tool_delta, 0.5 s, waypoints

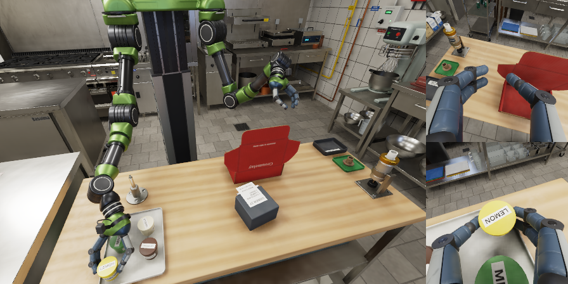R -317 637 256, -3 60 -80, -100 0 4, 47, tips 0 -31 145, 12 33 147, -12 32 146. L 325 364 778, 32 58 -75, -92 0 -39, 30, tips 0 24 146, 12 -23 146, -12 -23 146. Base. Camera 672, -1 58 81, 100 1 0

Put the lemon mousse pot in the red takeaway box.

R544491442500500500483t500506499i500492499m500495500 L500500501500500500501t500500500i500500501m500500501 B500500500
